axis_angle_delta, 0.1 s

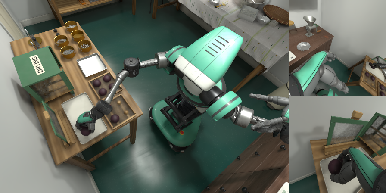R 793 -134 57, 23 22 -95, 70 -71 0, 34, tips 16 13 124, 16 79 125, 7 44 69, -10 40 61, -21 40 55. L 244 286 433, 45 -63 -63, -66 -72 24, 96, tips 15 12 123, 21 -106 124, 4 -106 125, -13 -107 122, -28 -104 102. Base. Camera 726 227 891, -34 -38 -86, -82 57 8

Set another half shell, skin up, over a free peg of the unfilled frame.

right position: -5.0 0.2 0.9; rotation: 0.11 0.93 -0.34 0.3; gripper: 1.9; thumb: 0.0 0.7 -0.1; index: 0.1 -0.7 -0.1; middle: 0.0 0.0 -0.2; ring: 0.0 0.0 -0.2; little: 0.0 0.0 -0.1
left position: 0.0 0.0 0.0
base: 0.0 0.0 0.0
